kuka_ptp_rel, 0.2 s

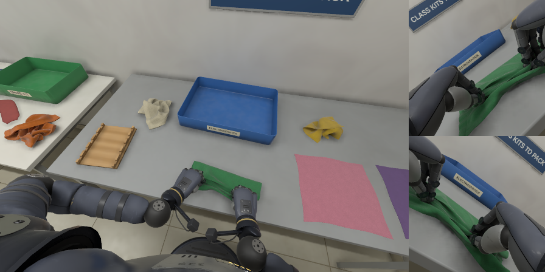R joints -11 30 -58 124 -55 -62 77, 348 -62 22, 47 10 -88, 88 2 47, 0, tips 15 40 124, 22 49 125, 4 47 126, -13 47 122, -28 49 109. L joints 30 48 -94 125 -41 -59 96, 373 68 24, 41 -25 -88, -83 31 -47, 0, tips 17 -45 125, 22 -52 126, 4 -51 127, -12 -47 122, -28 -49 109. Torso joints 788. Base. Head 10 52. Camera 124 13 642, 60 11 -79, 17 -98 0

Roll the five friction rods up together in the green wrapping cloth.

R: PTP_REL {A1 0.05, A2 -0.08, A3 0.09, A4 -0.12, A5 0.51, A6 0.04, A7 -0.07}
L: PTP_REL {A1 0.00, A2 0.00, A3 0.08, A4 -0.20, A5 0.28, A6 0.30, A7 0.16}
